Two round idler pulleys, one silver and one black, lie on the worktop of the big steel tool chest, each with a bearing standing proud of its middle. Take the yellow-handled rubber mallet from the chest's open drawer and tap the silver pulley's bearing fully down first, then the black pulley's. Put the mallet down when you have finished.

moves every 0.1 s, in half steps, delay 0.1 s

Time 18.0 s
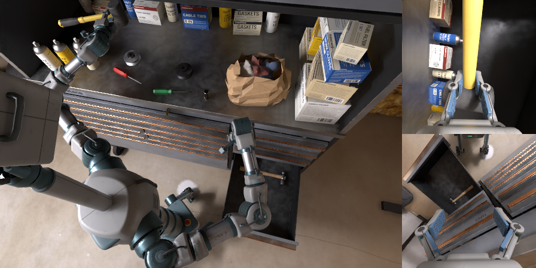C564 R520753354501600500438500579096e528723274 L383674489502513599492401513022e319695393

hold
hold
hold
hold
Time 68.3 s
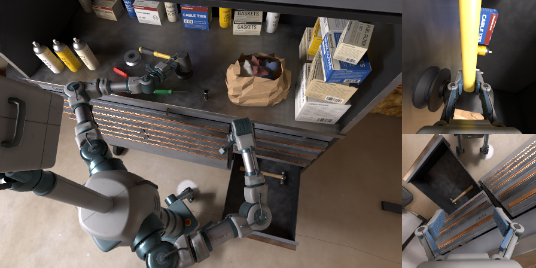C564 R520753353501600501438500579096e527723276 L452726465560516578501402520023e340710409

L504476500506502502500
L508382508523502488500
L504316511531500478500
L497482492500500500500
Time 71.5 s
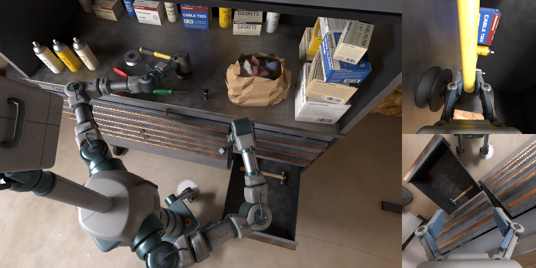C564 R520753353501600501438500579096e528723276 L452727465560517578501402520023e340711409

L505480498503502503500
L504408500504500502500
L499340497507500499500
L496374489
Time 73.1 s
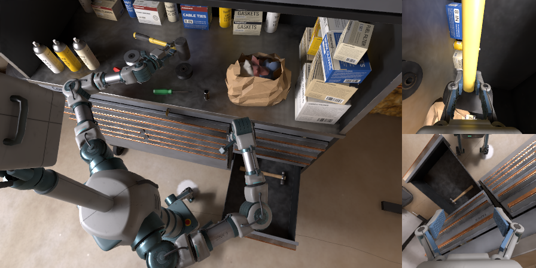C564 R520753354500600500438500579096e528723275 L452704465561514578501401516022e340708409

L497468512528498480500
L497602497497500503500
L493730480465500526500e501520503
L493670480472498520500
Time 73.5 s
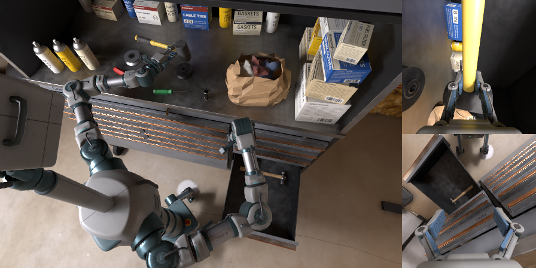C564 R520753353500600501438500579096e528723275 L451727466559515579501402518023e340710409

L497522492494498504500
L503500493499502506500
L506474501506502502500
L509380508522502490500
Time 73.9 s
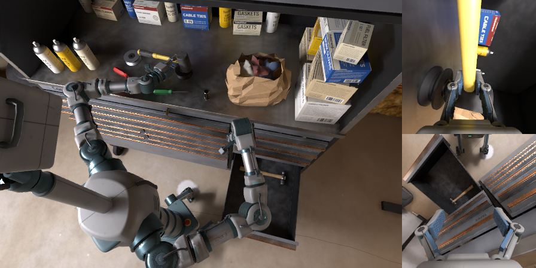C564 R520753353500600500438500579096e527723276 L451726465560516579501402519022e339710409

L506316511533500479500
L497480492500500500500
L491680475468500523500
L493664482474500519500
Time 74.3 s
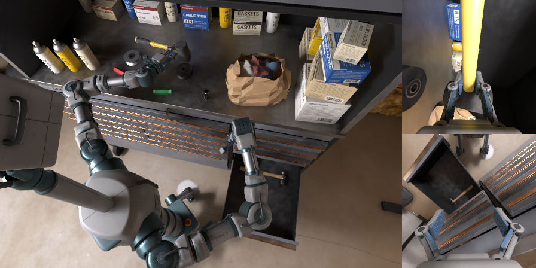C564 R520753353500600501438500579096e528723275 L452725465560515579502402518022e340711409

L497532497494500504500
L504500495500500504500
L505474498506500502500
L508380508522502490500
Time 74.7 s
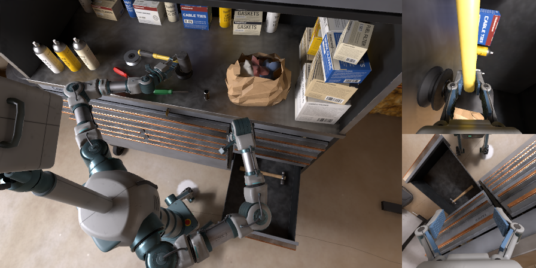C564 R520753354500600500438500579096e527723276 L452726465559515579501402518022e340711409

Re499498502 L504316511532500481500e504478502
L495484491500500500500
L491680475466500523500
L493662482
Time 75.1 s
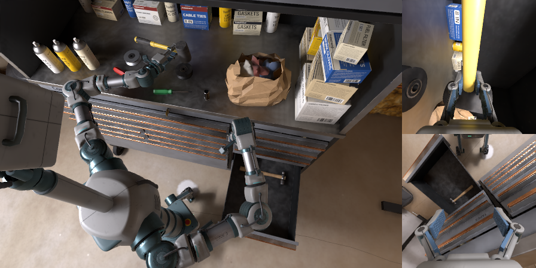C564 R520753353501600501438500579096e528723275 L452725465560516579502402518022e340710409

L498528495497500503500
L506502496497502507500
L506476501506502502500
L508382508523500488500
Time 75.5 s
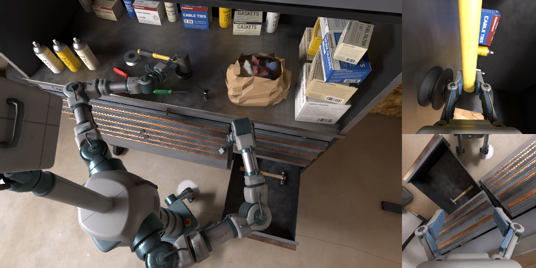C564 R520753353500600500438500579096e527723276 L451726465560516579502402518022e339711409

L504316511531500478500
L497484492498500499500
L493684475466500523500
L493664482474500519500
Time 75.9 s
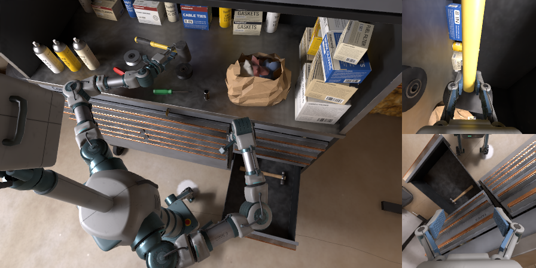C564 R520753353500600501438500579096e528723275 L452726465560516579502402518022e340711409

L497526497496500505500
L504502495499502506500
L506474501506500502500e505494504
L508380508522500490500e503484503
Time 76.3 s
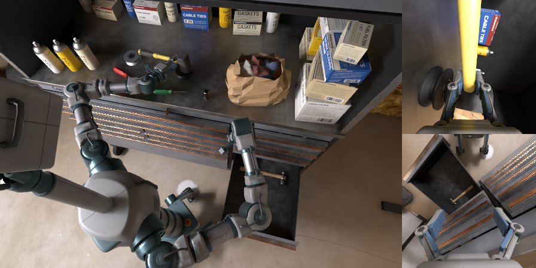C564 R520753354500600500438500579096e527723276 L452724466560513579500401516022e339711409

L504316511532500481500e505482504
L497484492500500500500e501498503
L493684475466500523500e506516502
L493660482473500517500
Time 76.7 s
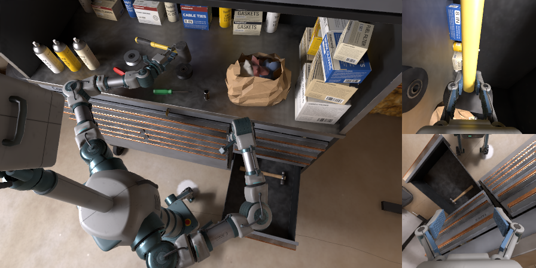C564 R520753353500600501438500579096e528723275 L452726465560516579502402518022e340710409

L498526495494500504500
L503502497496502509500
L504474500506502502500
L507382509523500488500
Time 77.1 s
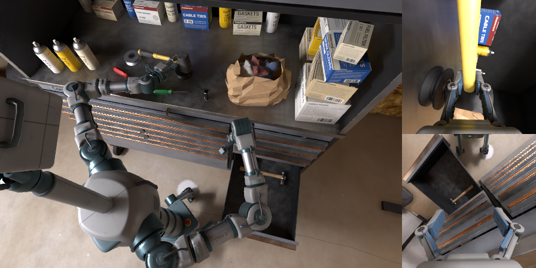C564 R520753353500600500438500579096e527723276 L451726465560516578502402519022e339710409

L504318511534500477500
L497484492500500500500
L491684475466500523500
L493664480472500519500
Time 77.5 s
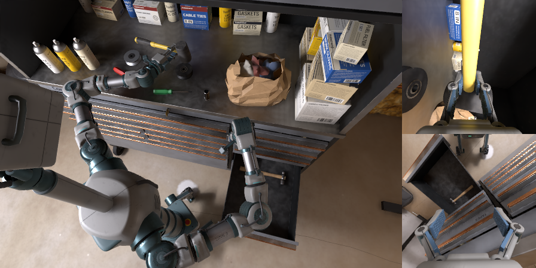C564 R520753353501600501438500579096e528723275 L452726465560516579502402518022e340711409

L498526495496500505500
L504502495499502506500
L506474501506502502500
L508380508522500490500
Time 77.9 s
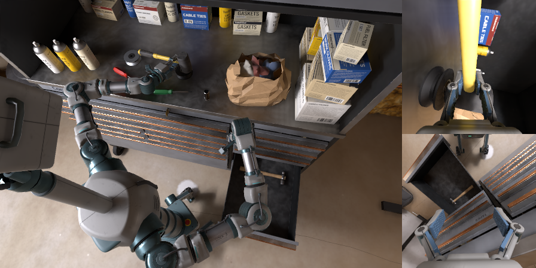C564 R520754354500600500438500579096e527723276 L452724466560513579500401516022e339711409

L504316511532500481500
L497482492500500500500
L493684475466500523500e505514504
L494662482e509514504
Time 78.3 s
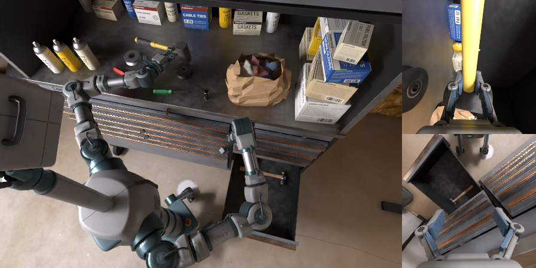C564 R520753353500600501438500579096e528723275 L452726465560516579502402518022e340711409

L497528497494500504500e504502502
L502502494496502509500e504500502
L504476500506500502500
L505382509523500488500
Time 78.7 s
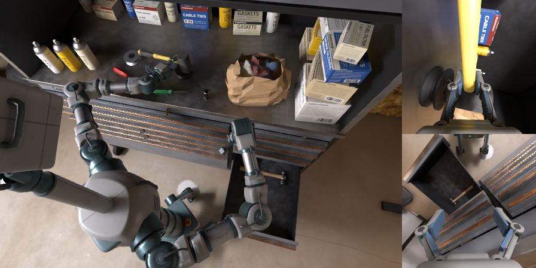C564 R520753353500600501438500579096e527723276 L452727465559516579502402518022e340711409

L503316512531500478500
L497482492500500500500
L494684473466500523500
L493660480475500518500
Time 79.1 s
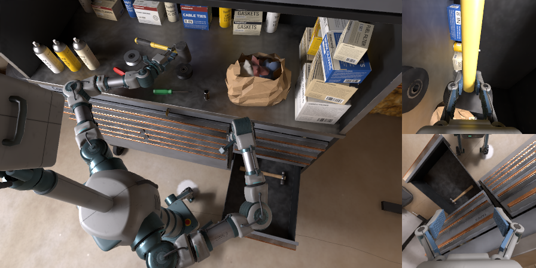C564 R520753353501600501438500579096e528723275 L451727465559513580499401517022e340711409

L498528495496500505500
L506502496497502507500
L505480498502502505500
L505408498504502502500
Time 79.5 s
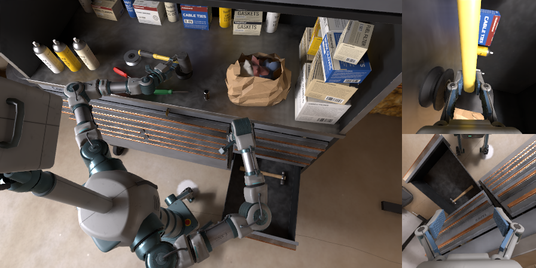C564 R520753353500600500438500579096e527723276 L451727465560515579501402519022e339711409

Re498500504 L502340496507500499500e502470501
L498372490
L496446489504500495500
hold
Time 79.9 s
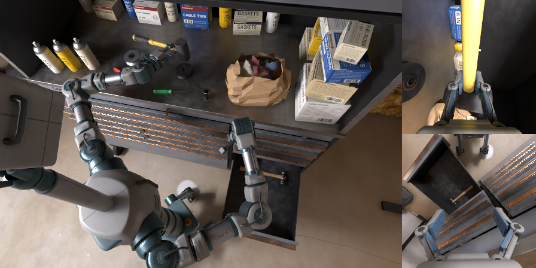C564 R520753353500600501438500579096e528723275 L451705465560513579500401515022e340707409

L501496498
L499496497499502502500
L493496495495504507500
L487498494488506512500
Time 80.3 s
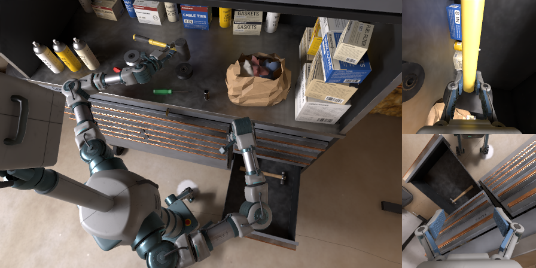C564 R520753354500600500438500579096e528723275 L451706465561517578504402518022e339707409

L485502496481510518500
L482506497479514524500
L480506496478514525500
L478506495476514525500
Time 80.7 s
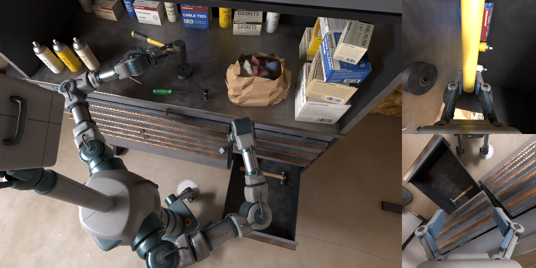C564 R520753354500600500438500579096e528723275 L447708465563540567524408531022e337706407

L480506496476514525500
L480506496476514525500
L480506496478512525500
L480504496478514525500
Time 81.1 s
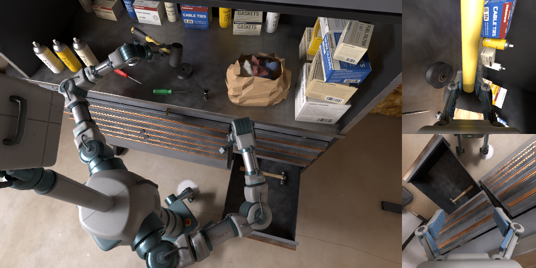C564 R520753354500600500438500579096e528723275 L443711466560559554542420542022e339704408

L481506494476514527500
L478506495476514525500
L479504493478514525500
L478504495477514527500
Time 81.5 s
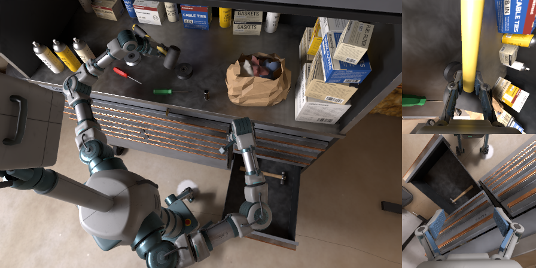C564 R520753354500600500438500579096e528723275 L438713466552578535562438548022e345703411

L478506495477512527500
L478506495477512527500
L478506495477514527500
L478504495477514527500e555478515
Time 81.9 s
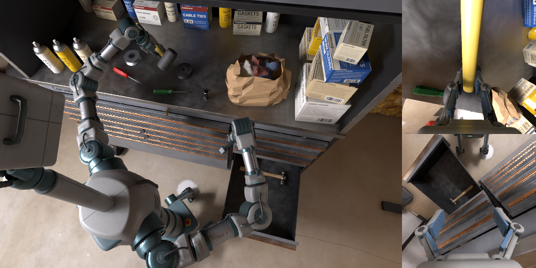C564 R520753354500600500438500579096e528723275 L434716465537592515578461549022e354700414

L477504497477512527500
L477504497479512528500
L478508495477512527500
L481508494477512527500
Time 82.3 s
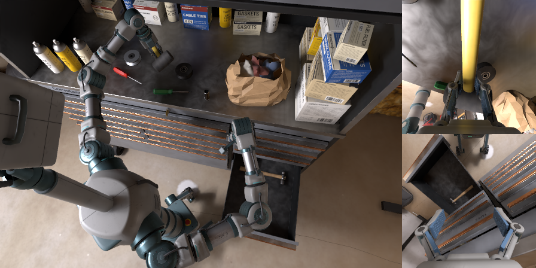C564 R520753354500600500438500579096e528723275 L429718466516598493589488544022e365696416

L483508495479514528500
L485510494480514526500e567466501
L485510494480512526500e569448492
L485506494481510524500e577444487
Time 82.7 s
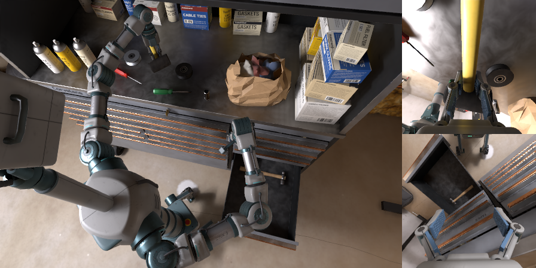C564 R520753354500600500438500579096e528723275 L426722466498598478593510535022e377689416

L485516496488508519500e559468490
L482544497e514504504
L482570497e487530510
L486576496e489536511
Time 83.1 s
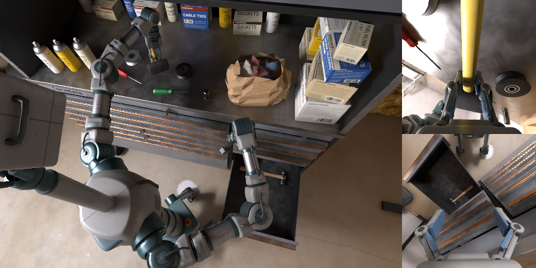C564 R521753353500600501438500579096e528723275 L423731466489596473593520531022e380688416

L493560495500500500500e501524507
L498538495
L501514494
hold
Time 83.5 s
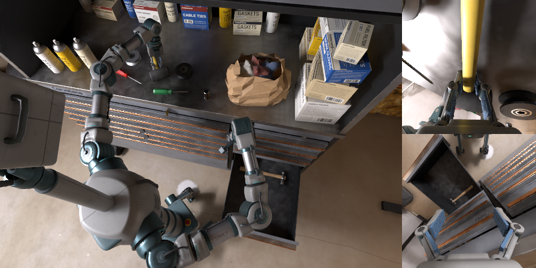C564 R520753353500600501438500579096e528723275 L422741466489596474593519531022e377691417

hold
hold
L501506492497500501526
hold
hold
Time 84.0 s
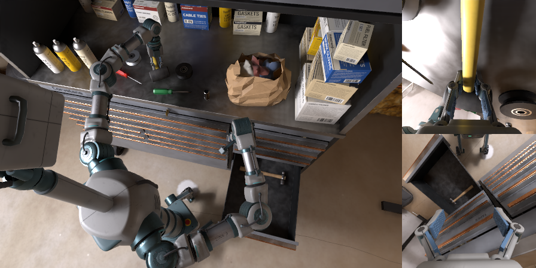C564 R520753353500600501438500579096e528723275 L422741466489596473593520531026e378691417

L501504494
hold
hold
L498484495503500499500
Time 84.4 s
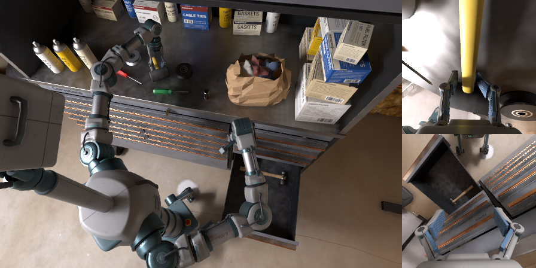C564 R520753353500600501438500579096e528723275 L422742466489595473593520531046e378692417

L499460493507500499500
L497434486514500497508
L494414473517500496500
L488410458519500495524
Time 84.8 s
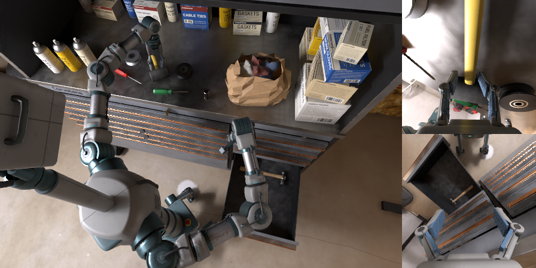C564 R520753354500600500438500579096e528723275 L422732465490597480593516532053e371687415

L485416439519500495500
L483426428519500495523e434484482
L483430423517500496500
L484438430514500497515
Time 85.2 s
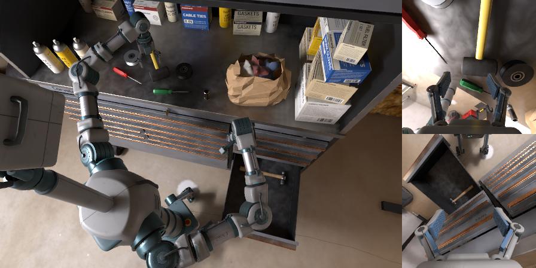C564 R520753353500600501438500579096e528723275 L419715452494600495594507534087e355684412

L486452446510500498500
L493468466505500498500
L496484483
hold
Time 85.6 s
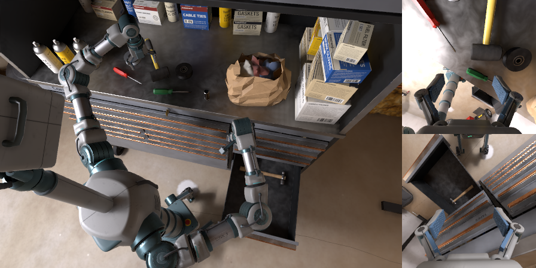C564 R520753353500600501438500579096e528723276 L416707443497600504594502534095e350684410

hold
hold
hold
hold
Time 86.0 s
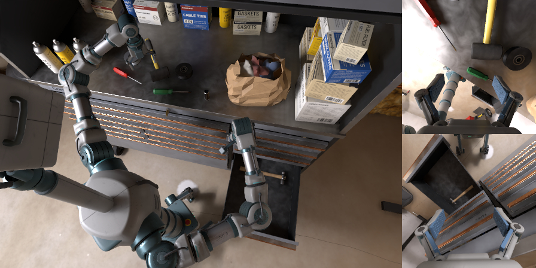C564 R520753353500600501438500579096e528723276 L416707443496600502594503534096e350684410

L502498496
hold
hold
hold
hold
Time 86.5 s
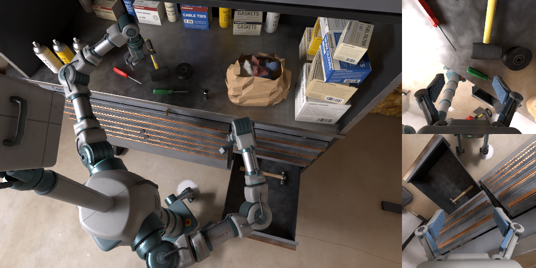C564 R520753353500600501438500579096e528723276 L416707443496600502594503534096e351684410

hold
hold
hold
hold
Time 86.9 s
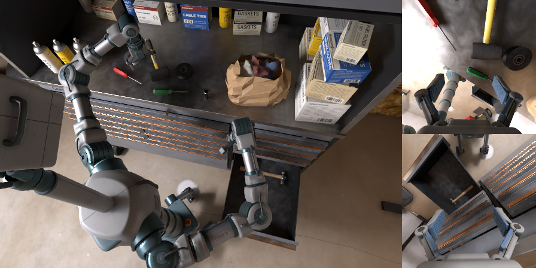C564 R520753353500600501438500579096e528723276 L416707443496600502594503534096e351684410

hold
hold
hold
hold
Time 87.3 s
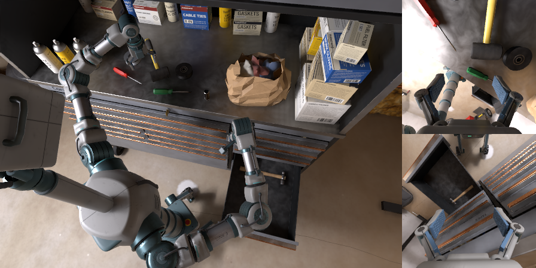C564 R520753353500600501438500579096e528723275 L416707443496600502594503534096e351684410

done
